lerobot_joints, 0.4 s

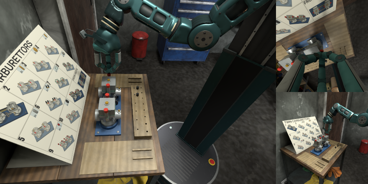R joints 56 25 86 31 -84 132, 391 -362 153, 0 0 -100, -100 7 0, 0, tips 0 -7 152, 6 3 151, -6 3 152. Torso joints 836. Base. Camera 657 40 520, -52 -46 -72, -72 69 8
{"j1.pos": 55.9, "j2.pos": 24.5, "j3.pos": 86.1, "j4.pos": 30.5, "j5.pos": -84.3, "j6.pos": 132.0, "grip.pos": 0, "thumb_x.pos": 0.0, "thumb_y.pos": -6.9, "thumb_z.pos": 151.8, "index_x.pos": 5.7, "index_y.pos": 3.3, "index_z.pos": 151.0, "middle_x.pos": -6.0, "middle_y.pos": 3.5, "middle_z.pos": 152.4, "t1.pos": 835.5, "forward.pos": 0.0, "left.pos": 0.0, "turn_left.pos": 0.0}

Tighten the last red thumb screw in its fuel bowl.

{"j1.pos": 57.5, "j2.pos": 36.3, "j3.pos": 65.0, "j4.pos": 40.8, "j5.pos": -109.1, "j6.pos": 84.9, "grip.pos": 5, "thumb_x.pos": 0.0, "thumb_y.pos": 6.1, "thumb_z.pos": 143.8, "index_x.pos": -10.3, "index_y.pos": -5.7, "index_z.pos": 139.9, "middle_x.pos": 12.1, "middle_y.pos": -6.6, "middle_z.pos": 139.3, "t1.pos": 835.6, "forward.pos": 0.0, "left.pos": 0.0, "turn_left.pos": 0.0}
